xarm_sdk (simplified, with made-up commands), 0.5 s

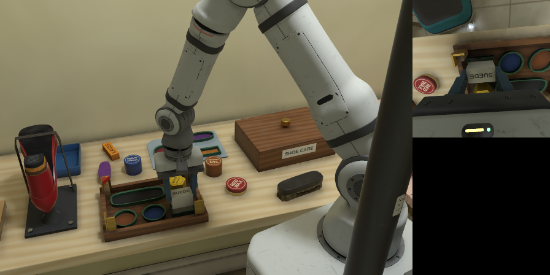R 428 225 62, 0 0 -100, 22 98 0, 53. Base. Camera -360 538 769, 75 -37 -54, -46 -89 -2
arm.set_servo_cartesian([427.9, 224.8, 62.3, -179.8, 0.1, 167.6])
arm.set_gripper_position(411)
base.move(0.0, 0.0, 0.0)

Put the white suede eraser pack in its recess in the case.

arm.set_servo_cartesian([428.3, 223.6, 48.3, -179.8, 0.1, 167.6])
arm.set_gripper_position(398)
base.move(0.1, 0.0, 0.0)
